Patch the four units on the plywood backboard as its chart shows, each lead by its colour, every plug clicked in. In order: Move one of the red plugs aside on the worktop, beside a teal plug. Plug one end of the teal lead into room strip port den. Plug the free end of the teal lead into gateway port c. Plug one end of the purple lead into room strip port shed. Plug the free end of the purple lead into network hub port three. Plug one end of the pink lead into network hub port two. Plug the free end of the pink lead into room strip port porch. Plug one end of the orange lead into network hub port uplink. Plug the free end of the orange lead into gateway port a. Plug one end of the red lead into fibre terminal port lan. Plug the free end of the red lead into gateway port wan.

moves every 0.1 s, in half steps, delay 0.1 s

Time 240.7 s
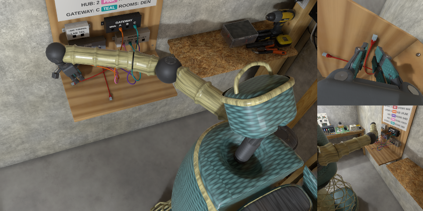C556 R442829507528594520449497586023e545770479

R505524506
R507520505
hold
R500504500
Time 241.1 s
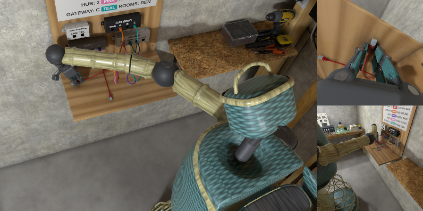C556 R442834508530594518448500586023e544773477

R500502500500500500477
hold
R500502500
hold
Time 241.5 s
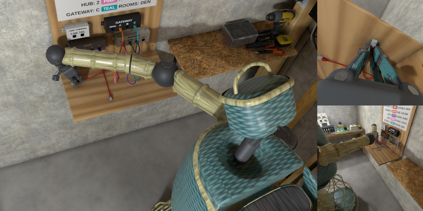C556 R442835508530594518448500586012e544773477

hold
hold
R499496474504504507500
R497488446508510515500
R500482425513514521500
